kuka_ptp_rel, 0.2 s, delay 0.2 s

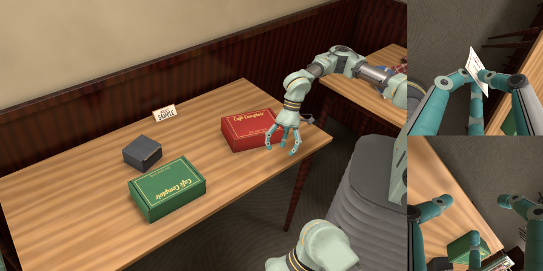R joints 88 35 -88 110 -105 80 136, 451 -40 931, -3 42 -91, -8 90 42, 74, tips 0 -45 147, 39 22 146, -39 22 146. L joints 108 101 -94 131 -149 112 32, 343 546 991, 38 33 -87, 65 57 50, 0, tips 0 12 145, 6 0 146, -5 0 146. Torso joints 324. Base. Camera 312 888 1796, 33 -67 -67, -90 -45 0

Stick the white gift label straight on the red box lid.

R: PTP_REL {A1 0.04, A2 0.04, A3 0.02, A4 0.22, A5 -0.08, A6 0.00, A7 0.20}
R: GRIP(73.7)
L: PTP_REL {A1 0.03, A2 0.16, A3 0.07, A4 0.12, A5 0.01, A6 0.03, A7 -0.08}
L: GRIP(1.6)
SET_base({forward -0.7, left -0.6, turn_left 0.08})
